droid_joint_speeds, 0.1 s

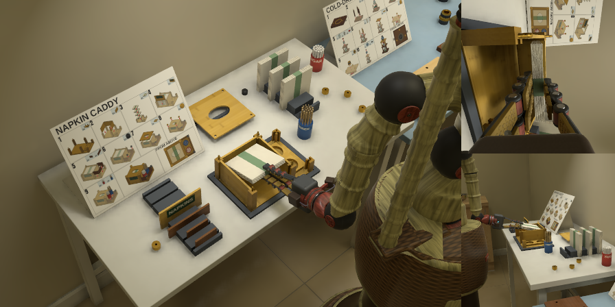R joints -75 -11 96 91 -122 72 86, 354 331 111, 92 29 -27, 26 8 96, 16. Torso joints 286. Base. Camera -622 863 1447, 61 -25 -75, -38 -92 0

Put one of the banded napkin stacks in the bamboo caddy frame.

[0.01, 0.47, 0.13, -0.41, -0.06, 0.11, 0.17, 1.00, 0.001, 0.000, 0.000, 0.00]
